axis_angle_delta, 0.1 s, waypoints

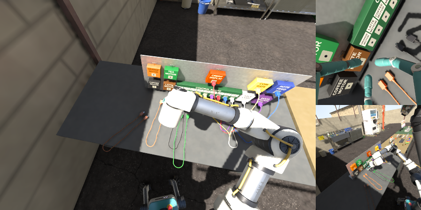R 750 -175 167, 68 -29 -67, -61 27 -74, 30, tips 0 -22 199, 18 10 199, -18 11 199. Base. Camera 402 -17 749, 45 -8 -89, -18 -98 0

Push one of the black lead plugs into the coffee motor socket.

position: -0.3 -6.3 -6.5; rotation: 0.01 0.52 -0.85 1.5; thumb: 0.0 -0.1 0.0; index: 0.0 0.0 0.0; middle: 0.0 0.1 0.0
base: 0.0 0.0 0.0
